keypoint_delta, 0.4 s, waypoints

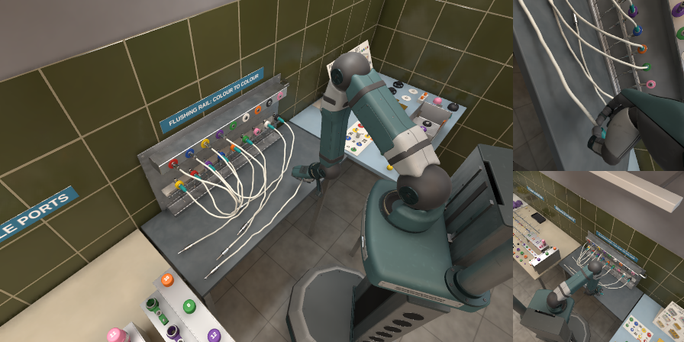R 206 932 767, 23 91 36, -88 3 48, 0, tips 17 35 106, 19 51 108, 7 44 66. Base. Camera 983, 1 75 66, 100 -1 0

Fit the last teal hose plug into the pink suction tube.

R448455533517487515515494507t503521487i505480484m500501497 B500500500
